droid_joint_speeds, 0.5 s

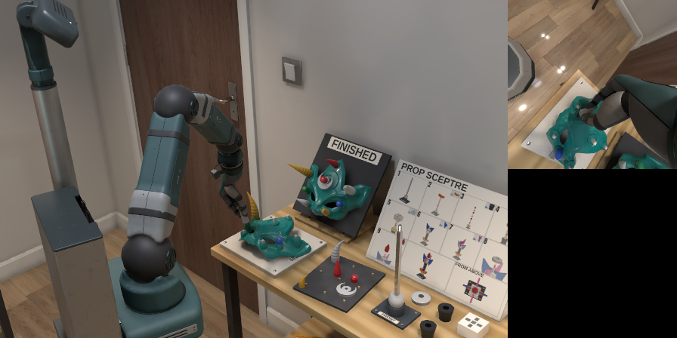R joints -44 32 101 39 -61, 433 333 913, 24 -50 -83, -16 82 -55, 2, tips 16 34 124, 16 59 125, 6 44 68. Torso joints 613. Base. Camera -229 -1191 1906, 38 81 -46, 89 -45 -6

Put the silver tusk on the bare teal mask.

[-0.01, 0.01, 0.00, -0.01, 0.00, 1.00, 0.000, 0.000, 0.000, 0.000, 0.000, 0.000, 0.000, 0.000, 0.000, 0.000, 0.000, 0.000, 0.000]
